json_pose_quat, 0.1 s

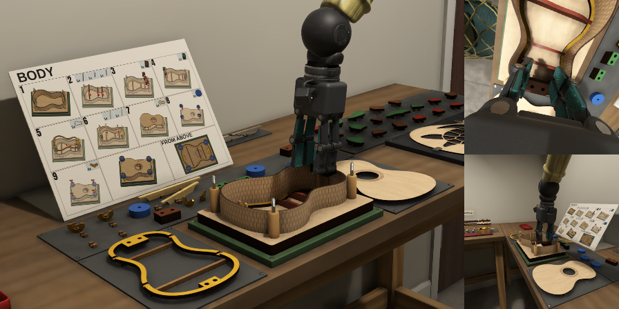R 556 -168 981, 3 13 -99, 98 -22 0, 41. Base. Camera -67 938 1437, 56 -76 -33, -82 -58 -4
{"arm": {"position": [0.556, -0.168, 0.981], "rotation": [0.042, -0.780, -0.622, -0.054], "gripper": 0.041}, "base": [0.000, 0.000, 0.000]}

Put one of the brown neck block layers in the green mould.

{"arm": {"position": [0.556, -0.169, 0.975], "rotation": [0.041, -0.779, -0.623, -0.055], "gripper": 0.032}}
